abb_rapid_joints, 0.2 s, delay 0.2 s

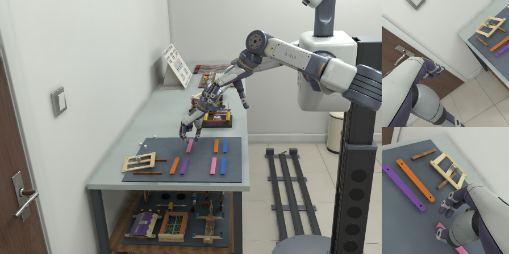R joints 72 20 -91 92 40 -63 62, 577 33 88, 0 0 -100, 93 37 0, 24, tips 14 27 125, 24 66 125, 6 66 125, -10 40 66, -21 39 60. L joints 66 106 -40 133 94 -73 33, 374 388 368, 0 0 -100, -100 0 0, 96, tips 15 12 123, 21 -106 124, 4 -106 125, -13 -107 122, -28 -104 102. Torso joints 747. Base. Camera 236 1556 761, 20 -91 -37, -98 -20 -6
T_ROB_R: MoveAbsJ [71.8,19.6,-91.2,92.4,40.3,-62.9,61.8], vmax, fine, tool0;
T_ROB_R: g_MoveTo 23.6;
T_ROB_R: Set_thumb [14.4,27.4,124.7];
T_ROB_R: Set_index [24.0,65.9,125.3];
T_ROB_R: Set_middle [6.2,66.3,125.0];
T_ROB_R: Set_ring [-9.9,40.0,65.9];
T_ROB_R: Set_little [-21.2,39.3,59.6];
T_ROB_L: MoveAbsJ [66.5,105.9,-40.4,133.2,93.5,-73.5,33.5], vmax, fine, tool0;
T_ROB_L: g_MoveTo 96.0;
T_ROB_L: Set_thumb [15.1,12.0,123.1];
T_ROB_L: Set_index [21.1,-105.7,124.2];
T_ROB_L: Set_middle [4.0,-106.2,125.3];
T_ROB_L: Set_ring [-12.5,-106.9,121.5];
T_ROB_L: Set_little [-28.1,-104.4,102.2];
Set_torso [747.5];
Set_base [0.0,0.0,0.0];

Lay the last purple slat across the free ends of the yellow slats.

T_ROB_R: MoveAbsJ [69.0,-0.4,-90.8,73.8,34.2,-71.7,76.1], vmax, fine, tool0;
T_ROB_R: g_MoveTo 23.5;
T_ROB_R: Set_thumb [14.6,27.7,124.7];
T_ROB_R: Set_middle [6.2,65.7,125.0];
T_ROB_R: Set_ring [-10.0,39.9,65.8];
T_ROB_R: Set_little [-20.9,39.4,59.7];
T_ROB_L: MoveAbsJ [66.6,105.9,-40.3,133.2,93.7,-73.5,33.5], vmax, fine, tool0;
Set_base [0.0,0.1,0.0];
